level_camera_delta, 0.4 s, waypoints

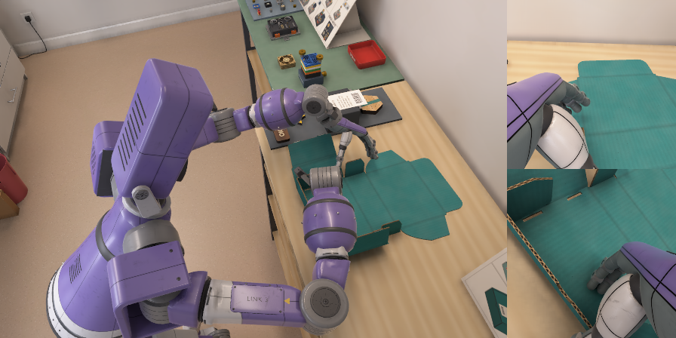R 89 1006 614, -36 90 -25, 73 44 53, 60, tips 15 8 124, 21 82 126, 4 85 125, -13 86 122. L 209 958 796, 8 80 -59, -91 -19 -37, 96, tips 15 15 122, 21 -108 123, 4 -109 124, -12 -109 120. Base. Camera 1898, -8 77 63, 100 10 0

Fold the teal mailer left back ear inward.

R499516497497500503519t499501501i501528496m500512502r500500500 L493530499500500500500t500500500i500500500m500499500r500500500 B500500500
